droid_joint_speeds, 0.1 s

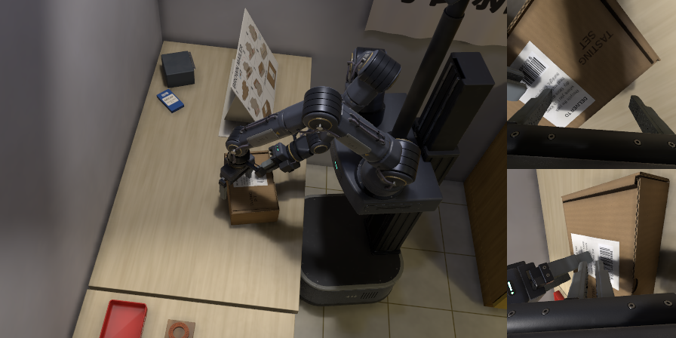R joints -76 70 -31 119 55 -27 -89, 431 59 105, 77 3 -64, -64 -4 -77, 10. L joints -19 54 -11 89 -18 42 -21, 516 102 89, 2 2 -100, 73 68 3, 110. Torso joints 553. Base. Camera 616 1029 1485, -9 -57 -81, -99 8 6

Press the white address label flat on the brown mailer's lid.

[0.07, 0.11, 0.07, -0.03, -0.07, -0.09, 0.11, 0.91, 0.00, 0.00, 0.00, 0.00, 0.00, 0.00, 0.00, 0.00, 0.000, 0.000, 0.000, 0.00]
